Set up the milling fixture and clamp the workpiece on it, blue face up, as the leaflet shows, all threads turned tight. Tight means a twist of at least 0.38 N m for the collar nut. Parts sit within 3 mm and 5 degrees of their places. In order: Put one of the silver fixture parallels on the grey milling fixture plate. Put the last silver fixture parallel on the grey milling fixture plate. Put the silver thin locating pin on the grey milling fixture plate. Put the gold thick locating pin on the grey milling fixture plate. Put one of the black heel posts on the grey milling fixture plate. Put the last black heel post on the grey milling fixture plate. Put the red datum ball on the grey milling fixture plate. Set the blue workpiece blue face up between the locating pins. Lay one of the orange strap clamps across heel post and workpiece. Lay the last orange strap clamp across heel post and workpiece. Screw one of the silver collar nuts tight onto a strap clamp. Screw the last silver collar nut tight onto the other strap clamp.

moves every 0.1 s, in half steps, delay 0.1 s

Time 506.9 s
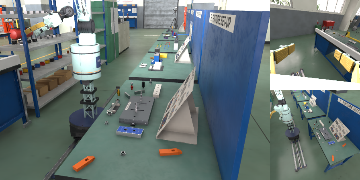C520 R313536654435541436431503572176e372389744

hold
B500499503
B500497510
B500494519
B500491529
B500488538
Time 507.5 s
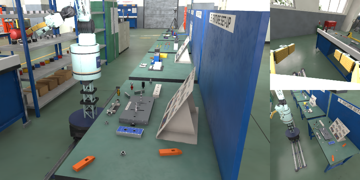C520 R319536650438541433428503569176e374389742

B499484546
B498481554
B498479560
B497478566
B495476571
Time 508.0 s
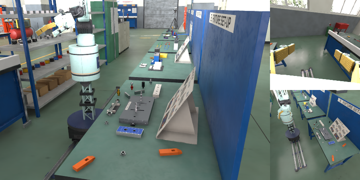C520 R355536631454541421414503552176e389389733

B493475575
B491474578
B489473579
B488474580
B487475578
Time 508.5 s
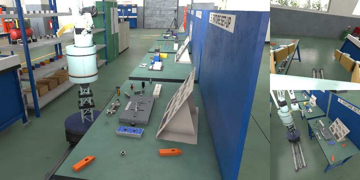C520 R403536618479541411403502525176e406389726

B485477577
B485479573
B485481569
B485484563
B486487557
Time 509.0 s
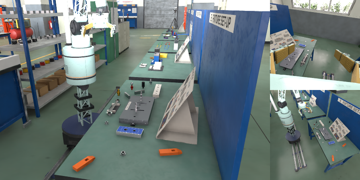C520 R445536621503541409400502498176e418389725

B488489550
B490491542
B492494533
B494496524
B496497514
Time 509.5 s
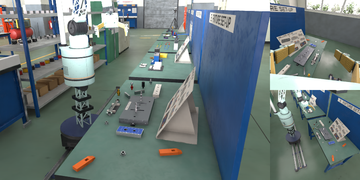C520 R464536627517541410402503483176e423389726

hold
hold
hold
hold
R502502499500500500460
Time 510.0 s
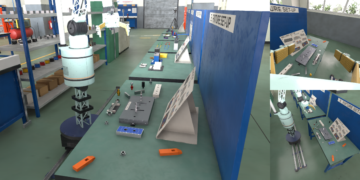C520 R466536628519541411402503481176e423389726

R506512498501500502460
R512526497503500501460
R516546495507498500460
R518566495511498502460
R520584494515498505460
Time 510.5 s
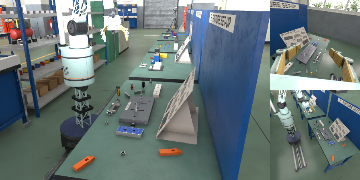C520 R470546627519546413402503480122e430393720

R525594494518496505460
R522598493518496505460
R523598495517496504460
R523600495518496503460
R521598496519494504466
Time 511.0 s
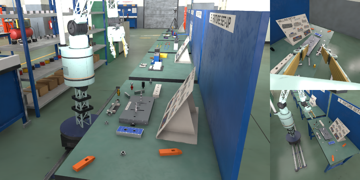C520 R476573625518558421402501479049e445407705

R521598496519494504500
R520600494519496504500
R516598492519496504500
R515596493519494504500
R513588494517494504500
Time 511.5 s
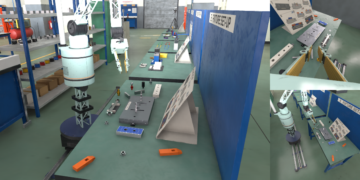C520 R481601623517571432403500476030e456423691

R510578494517496504500
R508564495514496503500
R503552493510496501500
R502540496
R502526496
